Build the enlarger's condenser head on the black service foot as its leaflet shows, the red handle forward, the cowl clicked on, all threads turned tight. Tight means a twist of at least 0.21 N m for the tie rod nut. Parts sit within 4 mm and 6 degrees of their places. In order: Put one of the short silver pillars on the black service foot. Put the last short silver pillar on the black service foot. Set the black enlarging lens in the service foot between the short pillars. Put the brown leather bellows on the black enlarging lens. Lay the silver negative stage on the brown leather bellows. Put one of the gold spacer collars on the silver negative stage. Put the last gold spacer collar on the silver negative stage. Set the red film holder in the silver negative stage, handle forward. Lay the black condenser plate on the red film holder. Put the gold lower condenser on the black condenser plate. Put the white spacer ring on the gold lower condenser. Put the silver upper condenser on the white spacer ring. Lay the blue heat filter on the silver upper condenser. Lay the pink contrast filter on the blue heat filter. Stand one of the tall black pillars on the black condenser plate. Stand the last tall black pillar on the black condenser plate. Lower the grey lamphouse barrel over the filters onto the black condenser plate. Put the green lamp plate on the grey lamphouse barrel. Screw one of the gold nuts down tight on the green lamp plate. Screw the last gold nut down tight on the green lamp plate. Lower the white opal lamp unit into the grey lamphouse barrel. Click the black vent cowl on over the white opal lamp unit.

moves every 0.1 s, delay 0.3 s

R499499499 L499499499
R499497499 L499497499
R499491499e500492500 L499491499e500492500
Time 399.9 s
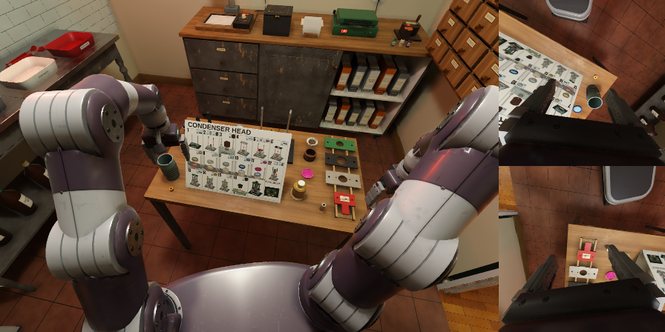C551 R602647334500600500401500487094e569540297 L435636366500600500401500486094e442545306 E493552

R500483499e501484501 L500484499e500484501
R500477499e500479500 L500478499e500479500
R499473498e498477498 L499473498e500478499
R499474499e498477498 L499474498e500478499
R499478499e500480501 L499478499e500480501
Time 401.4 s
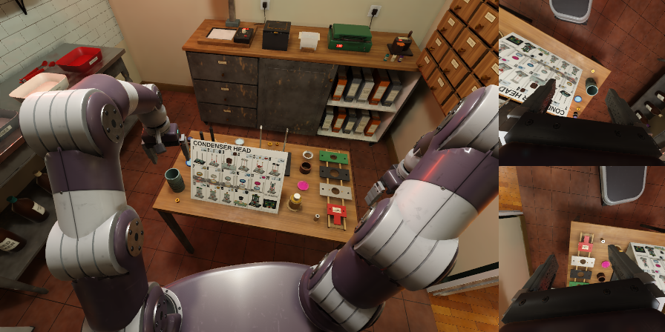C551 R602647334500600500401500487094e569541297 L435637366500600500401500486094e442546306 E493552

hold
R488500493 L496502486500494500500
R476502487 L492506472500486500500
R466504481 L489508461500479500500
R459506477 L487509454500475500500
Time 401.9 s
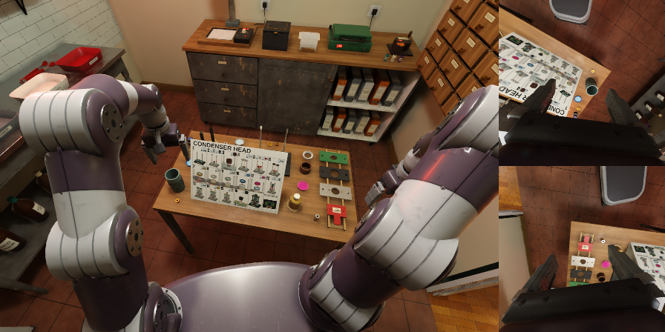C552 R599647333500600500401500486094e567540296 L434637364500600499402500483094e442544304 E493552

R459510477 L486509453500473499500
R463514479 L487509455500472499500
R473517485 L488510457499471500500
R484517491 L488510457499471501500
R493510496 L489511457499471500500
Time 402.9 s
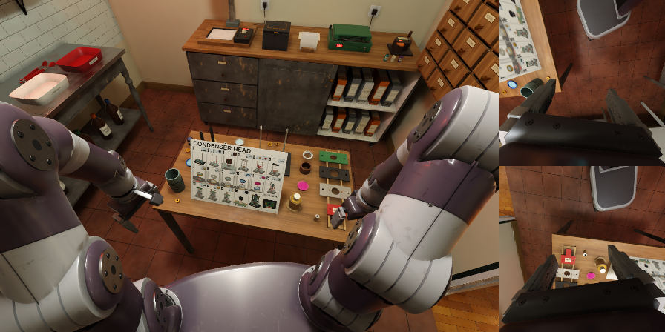C551 R575657320500600500401500486094e559538293 L421650317501600501463501407094e437534281 E493552

L498511492
L499503497
L499500499500500500500
L500499499
hold
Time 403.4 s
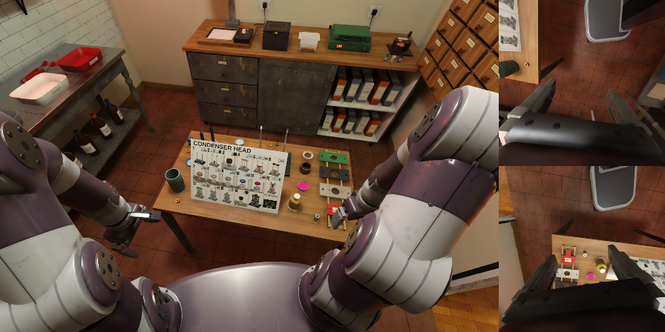C551 R576657320500600500401500487094e559538293 L419657308500600500485500401094e433536283 E493552

hold
hold
B503500498
B511499493
B522497487
B533495480
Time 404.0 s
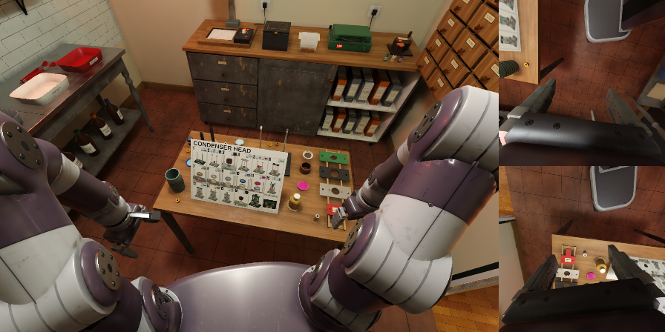C551 R576657320500600500401500486094e559538294 L419657308500600500485500401094e433536284 E493552

B543493474
B550491469
B556490466
B561490463
B562490462
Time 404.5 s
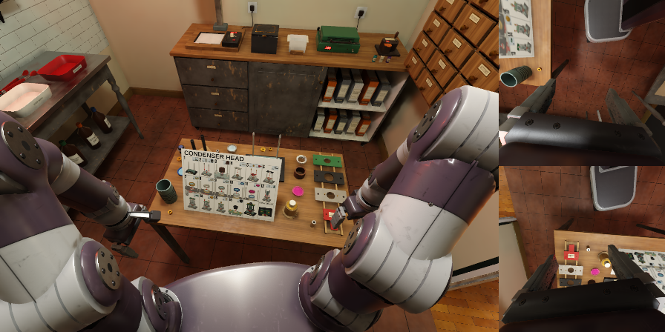C551 R576657321500600500401500486094e559538295 L419657309500600501485501401094e433536285 E493552

B561490462
B558490464
B553491468
B546493472
B537494477
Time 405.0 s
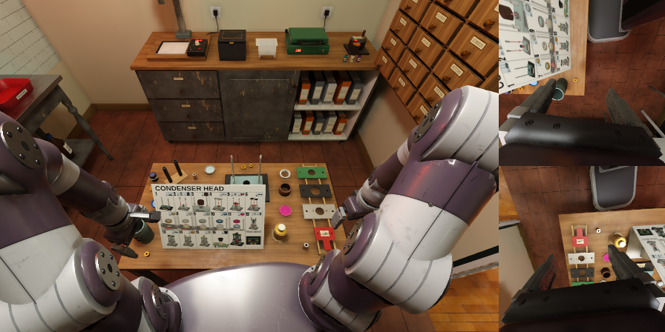C551 R576657320500600500401500487094e559538293 L419657308500600500485500401094e434536283 E493552

B527496484
B515498491
hold
hold
hold
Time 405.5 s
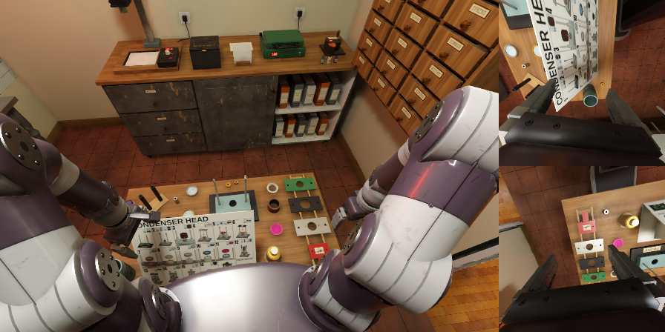C552 R576657319500600500401500486094e559537292 L419657307500600500485500401094e433536281 E493552

hold
hold
hold
hold
hold
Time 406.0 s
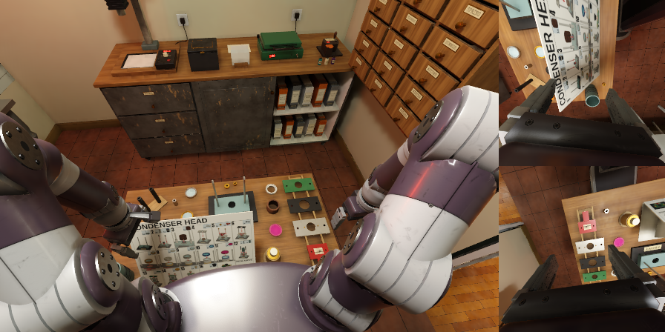C551 R576657320500600500401500487094e559538294 L419657308500600501485501401094e433536284 E493552

hold
E511511
E529530
E542544
E539541
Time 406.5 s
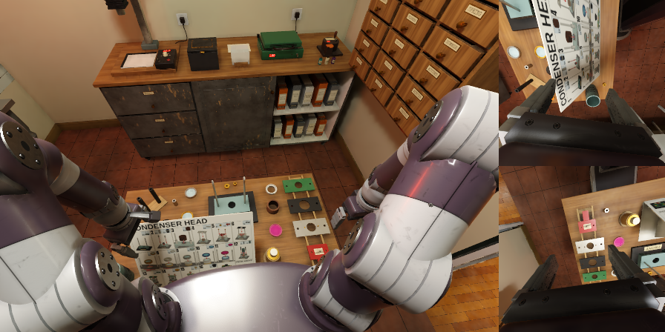C552 R576657320500600500401500487094e559538294 L419657308500600500485500401094e433536283 E493552

hold
hold
hold
hold
hold
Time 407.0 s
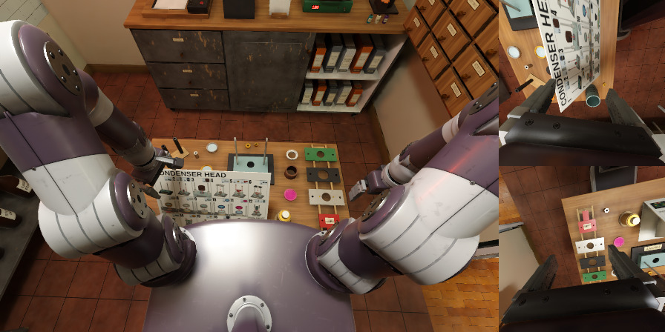C562 R589654309500600500400500504094e568535286 L433655324500600500468500405094e443533297 E503563

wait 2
R489499494495506501460
R478501489490512501460
R471512486486517502460
R467523484483521504486
R468528484482522507500
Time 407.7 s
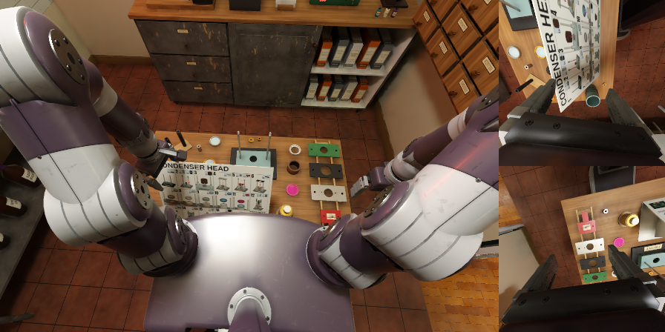C562 R587654307499600495401500511067e567535287 L434654325500600500468500405094e443533298 E503563

R470530486483522508500
R472532488484523510500
R474533489485523512500
R478536491486523513500
R481540493487523513500
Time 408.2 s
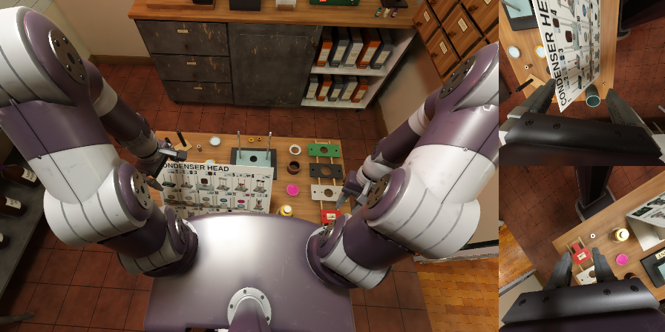C562 R570668299482592466412501548040e574549306 L434654325500600500468500405094e443533297 E503563

R484545495490520512500
R487549497494516510500
R492550498497509506500
R496549499
R498541499502501500500
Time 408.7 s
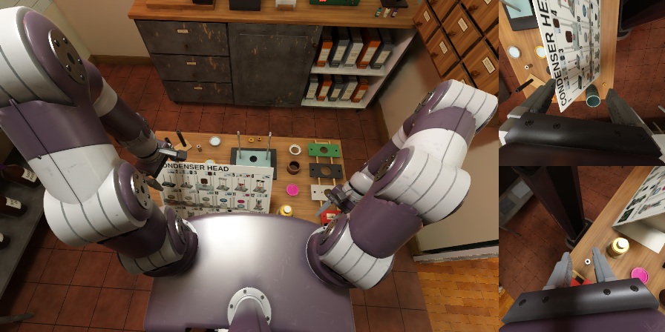C562 R560687295450576458436501577040e588574317 L434654325500600500468501405094e443533297 E503563

R499530499
R500516499
hold
hold
hold
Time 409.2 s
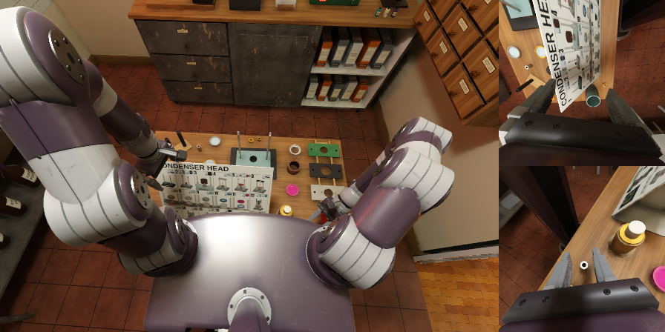C562 R557711294442571460443500582040e594601320 L434654325500600500468500405094e443533297 E503563

hold
hold
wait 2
R500506499
R500514498
R501518498499500499500
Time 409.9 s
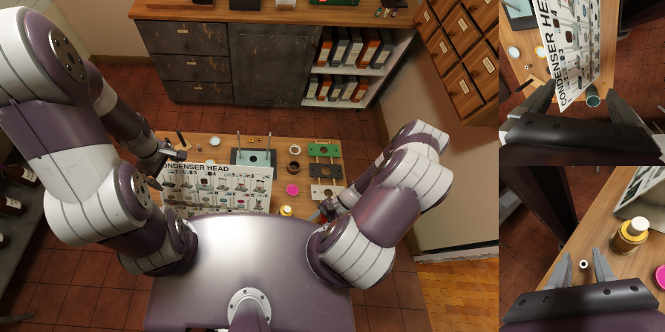C562 R558712294443572460443500582040e594601320 L434654325500600500468500405094e443533297 E503563

R501519499
R500517500
R499514500501500500500
R499508499
R500502499
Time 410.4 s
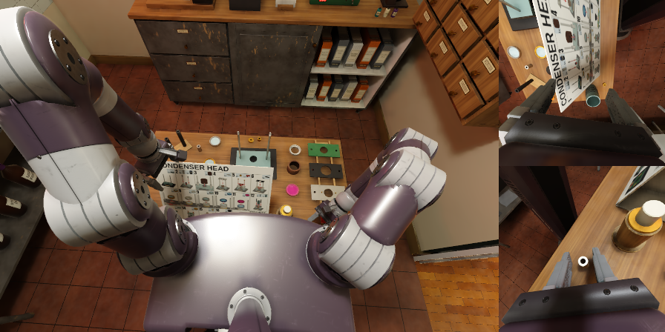C562 R558720294443572459443501582040e594609320 L434654325500600500468500405094e443533297 E503563

hold
hold
R500499499500500500460
hold
hold
hold
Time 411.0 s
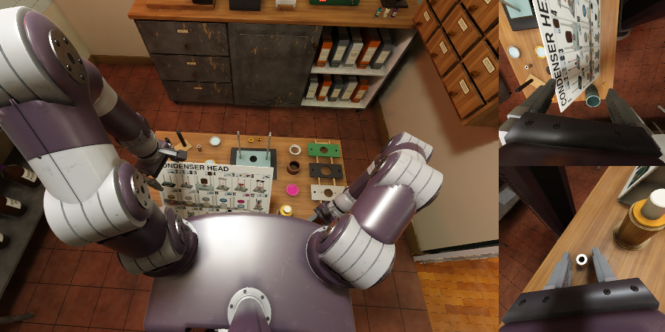C562 R558723294443572460443500582040e594613320 L434654325500600500468500405094e443533297 E503563

R499498500
R497489505500502500500
R494479511500505500500
R488471522500509500500
R483467533500514501500
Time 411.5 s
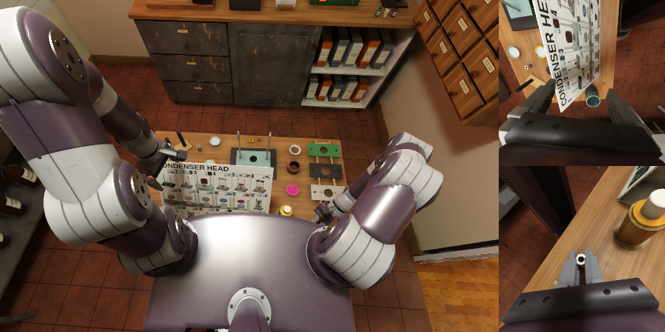C562 R558723294443572460443500582016e594613320 L434654325500600500468500405094e443533297 E503563

R481465538501517501500
R481465540501519502500
R482465541501521502500
R482464541501521502500
R482464540501520502500
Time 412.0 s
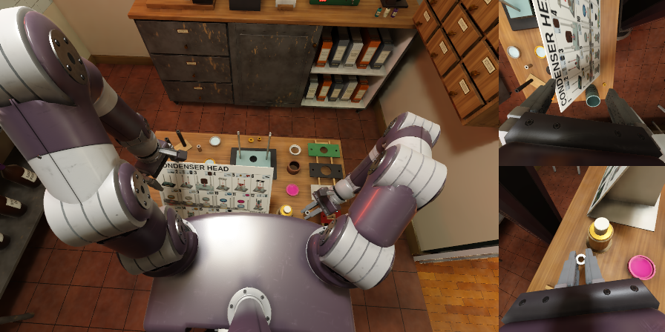C562 R551708308437573472460501592016e588597324 L434654325500600500468500405094e443533297 E503563

R482464541501521501500
R482463541501520501500
R483463540501519502500
R483464540501518502500
R483464540500515501500
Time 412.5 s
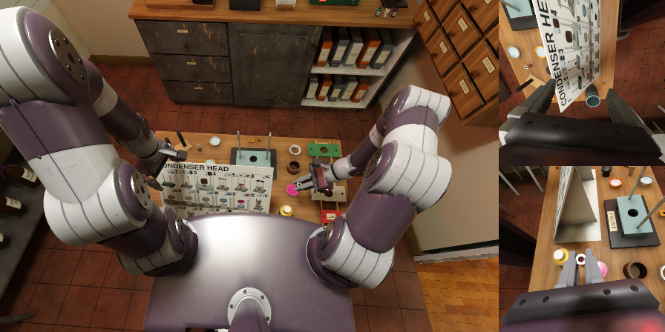C562 R541689330431573498497500600016e578579324 L434654325500600500468500405094e443533297 E503563

R483464538500509501500
R483464536
R483464535
R484466533
R487472527
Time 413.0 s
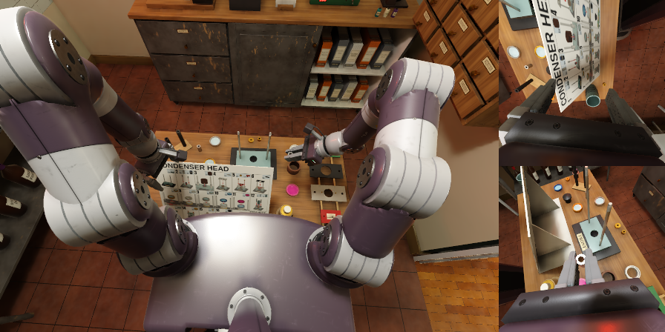C562 R531668354433572517526500597016e564560322 L434654325500600500468500405094e443533297 E503563

R491480519
R495489509
hold
hold
hold
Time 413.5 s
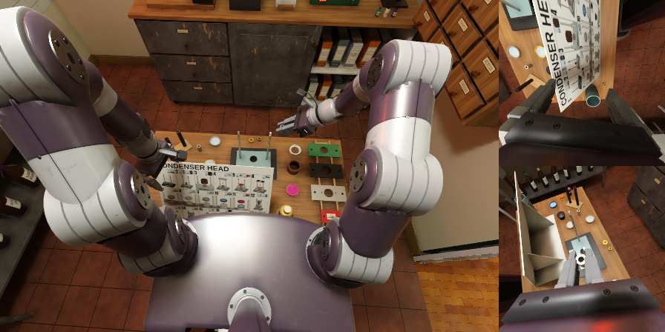C562 R524654369433572518526500597016e558555321 L434654325500600500468500405094e443533297 E503563

hold
R492502502
R484504504499500500500
R483505504
R487504503
R492504501500500500500
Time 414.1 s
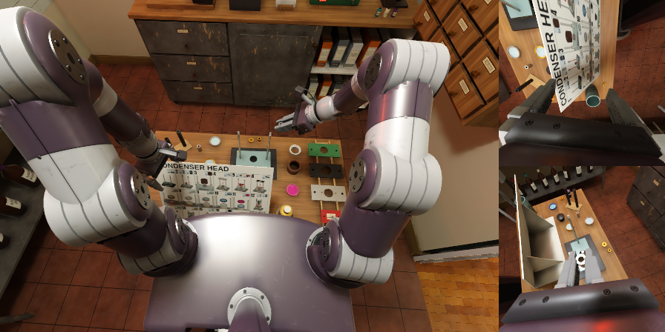C562 R522654370433572518526500597016e557555322 L434654325500600500468500405094e443533297 E503563

R496505499
R499506499
R500506499
R500507499
R500506499
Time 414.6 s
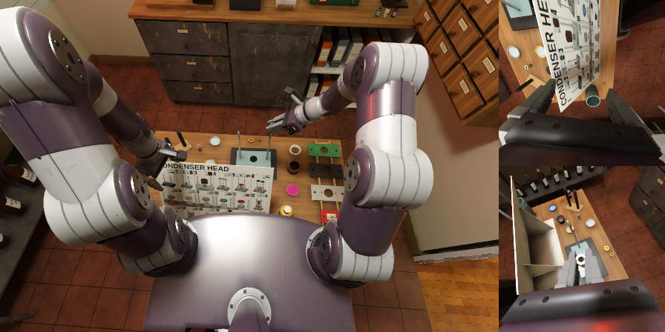C562 R516658372433572517526501597016e553558324 L434654325500600500468500405094e443533297 E503563

R501503499
hold
hold
hold
hold
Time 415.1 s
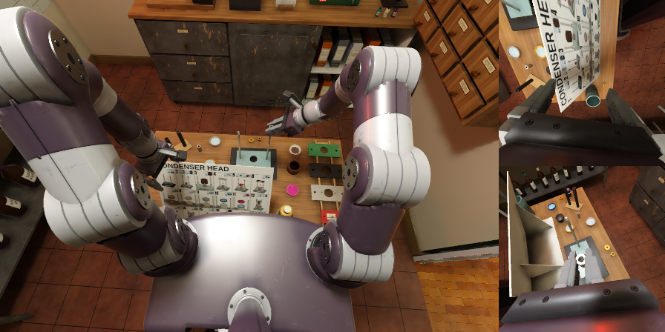C562 R516661372433572517526501597016e553560326 L434654325500600500468500405094e443533297 E503563

R501511499
R501524499
R501531499
R501534499
R501535499
R501535499
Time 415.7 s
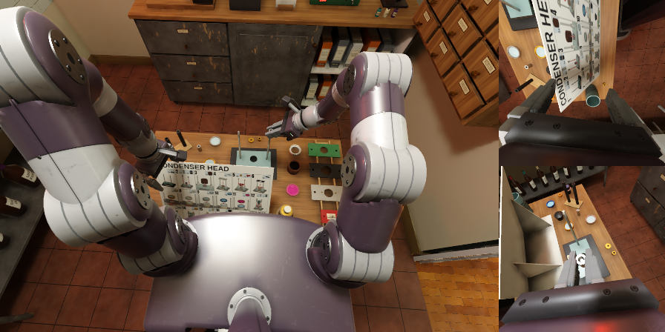C562 R516668372433572517525501597016e554565328 L434654325500600500468500405094e443533297 E503563

R501535499
R502535499501501500500
R502535499
R502535499
R501534499
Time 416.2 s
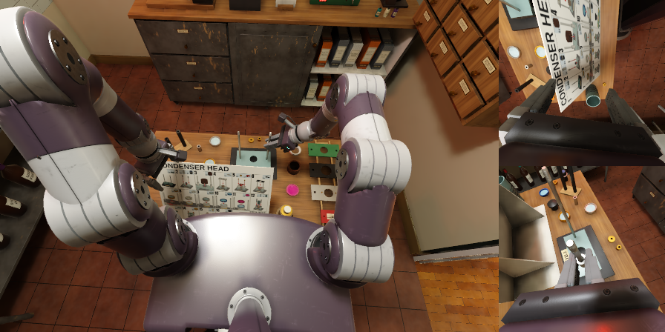C562 R516688371433572517525501597016e554581335 L434654325500600500468500405094e443533297 E503563

R501531499
R501524498
R502516498
R502510499
R502507499
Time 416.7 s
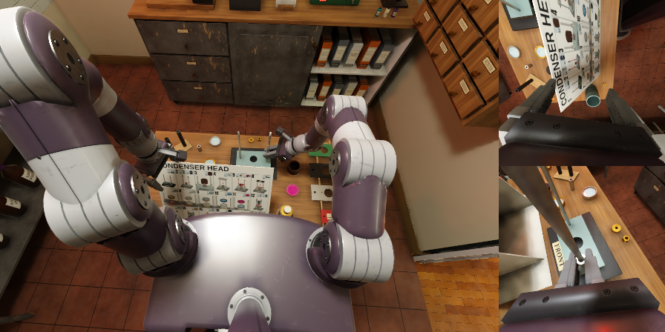C562 R516708371433572517526501597016e554601338 L434654325500600500468500405094e443533297 E503563

R502504498
hold
hold
hold
R501499499500500500513
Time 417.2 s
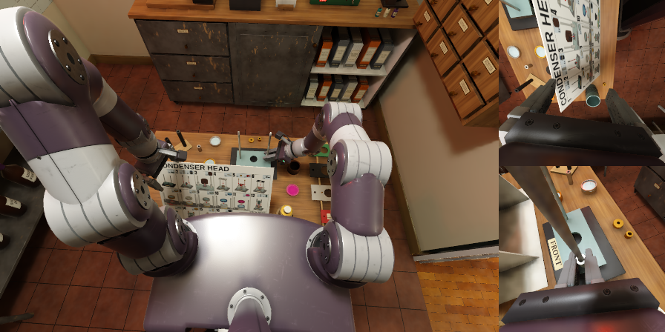C562 R516711371433572517526501597016e555604338 L434655325501600500468500405094e444533297 E503563

hold
hold
hold
hold
hold
R509489496
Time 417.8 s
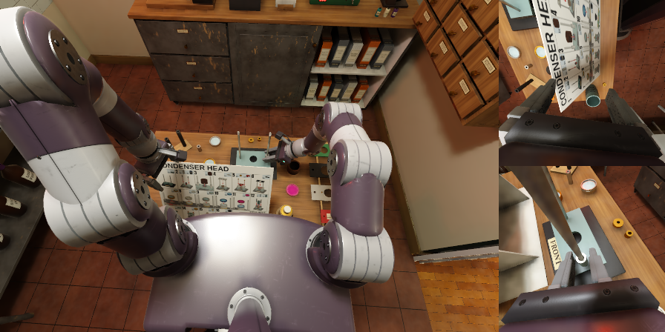C562 R516711371433572517526501597029e554604338 L434654325500600500468500405094e443533297 E503563

R519478493
R527470489499498498500
R530466485498495496500
R532466480498490492500
R532468474497486488500
R532469470497484486500
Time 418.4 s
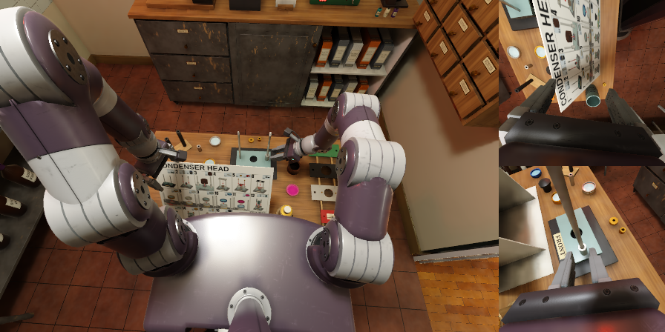C562 R527699367435574515523501597029e562591336 L434654325500600500468500405094e443533297 E503563

R532469469498482484500
R532469469499481483500
R533469469500481483500
R533470468501481483500
R533469469502481483500
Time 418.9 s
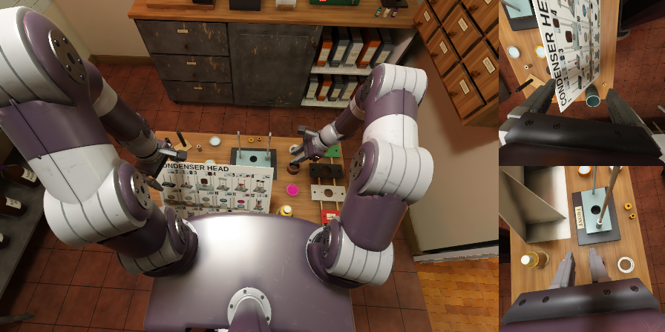C562 R544682353455589497494500600029e565567327 L434654325500600500468500405094e443533297 E503563

R533469470503481484500
R533468471504481484500
R532469472505483486500
R530471473505485488500
R525475478503488490500
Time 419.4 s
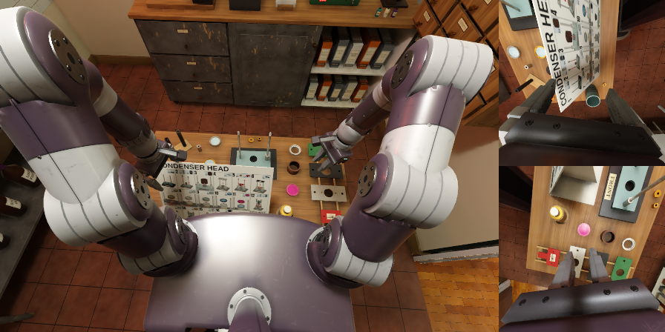C562 R563665337485599494460499591029e563546310 L434654325500600500468500405094e443533297 E503563

R518482484502492493500
R510491491501496496500
R503497497
hold
hold
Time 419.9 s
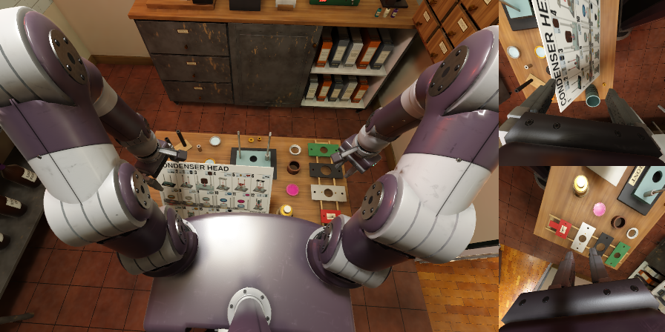C562 R574654328499600501443499582029e562537297 L434654325500600500468500405094e443533298 E503563

B501500500
B510500500
B524499500
B537498500
B542498500
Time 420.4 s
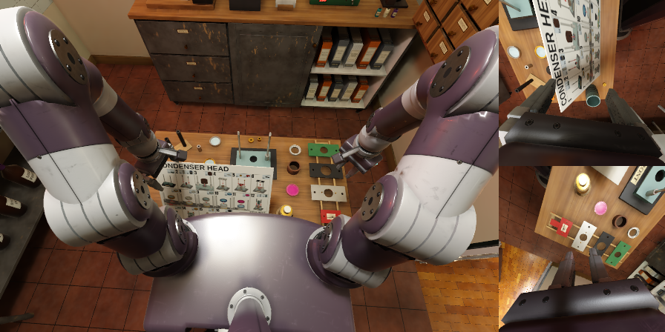C562 R574654329500600500443500582029e561536298 L434654326500600501468501405094e443533299 E503563

B538499500
B526499500
hold
hold
hold
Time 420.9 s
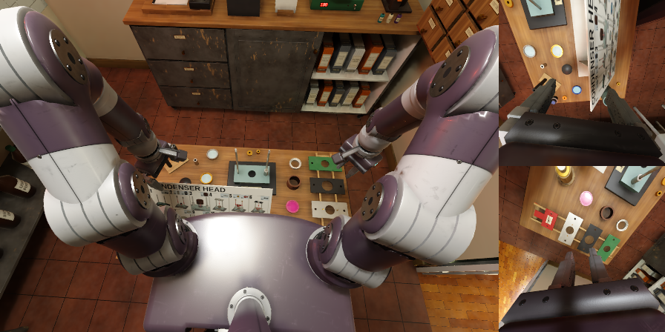C563 R574655326500600499443501582029e561536292 L434655323500600499468499405094e443533293 E503563

hold
hold
hold
hold
hold
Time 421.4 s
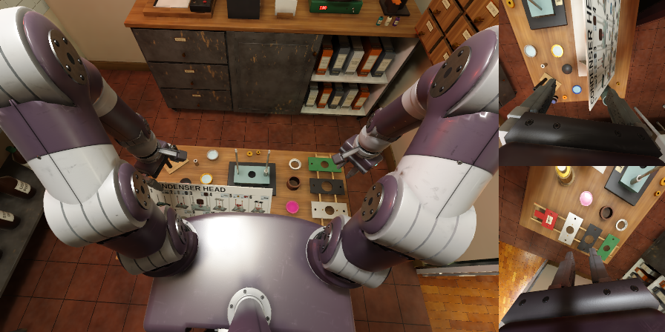C562 R574654328500600500443500582029e561536297 L434654325500600500468501405094e443533298 E503563

hold
hold
L501498511499494496460
L503498524498487491460
L504506533497482487460
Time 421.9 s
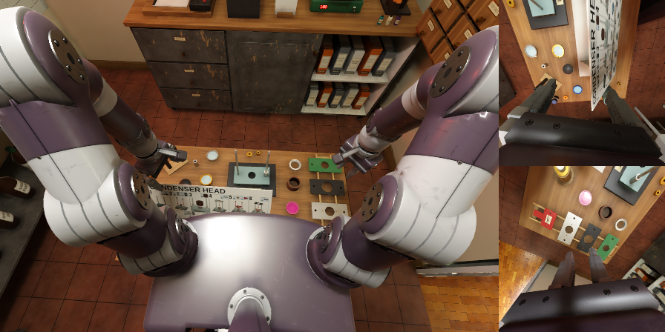C562 R574654328500600500443500582029e561536296 L434654325500600500468501405094e443533298 E503563

L504515538498478485479
L504520538500477484500
L504521536502476483500
L504522535503476483500
L504523533505476483500
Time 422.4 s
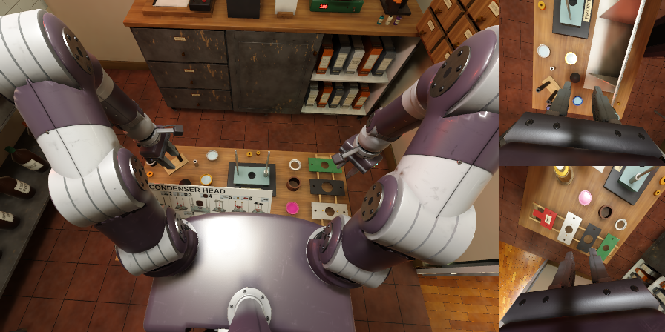C562 R574654328500600500443500582029e561536295 L436660342524597500502500400040e435542311 E503563

L503526531507475484500
L502529530508475484500
L501533527509475485500
L500538525510476487500
L499543519509481491500
